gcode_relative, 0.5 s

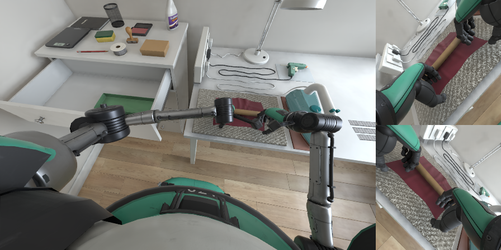R 437 -253 45, -3 -1 -100, 96 27 -3, 40, tips 15 20 124, 21 74 125, 4 74 125, -12 75 122, -28 77 109. L 438 -85 42, -3 3 -100, -96 29 3, 40, tips 15 -19 124, 21 -74 125, 4 -75 126, -13 -75 122, -28 -77 109. Base. Camera 125 13 534, 48 10 -87, 17 -99 -2

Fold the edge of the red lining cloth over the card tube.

T1 G91 G1 X5.0 Y-0.1 Z-15.1 A-0.1 B0.5 C0.5 S39.6
T2 G91 G1 X6.6 Y-0.1 Z-14.4 A0.0 B0.5 C0.8 S40.4
